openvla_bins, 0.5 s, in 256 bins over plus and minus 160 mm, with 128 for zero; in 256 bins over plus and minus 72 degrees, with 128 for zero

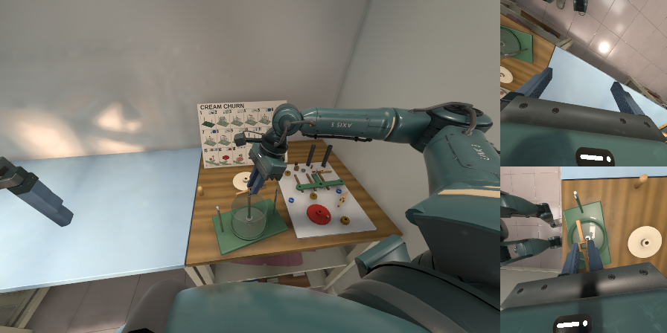R 8 59 478, -35 79 51, -35 -61 71, 16. L -323 87 219, 0 75 66, -91 27 -31, 110. Base. Camera 1410, 0 -75 -66

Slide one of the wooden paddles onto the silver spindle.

124 139 139 128 128 128 0 128 128 128 128 128 128 255 128 128 128
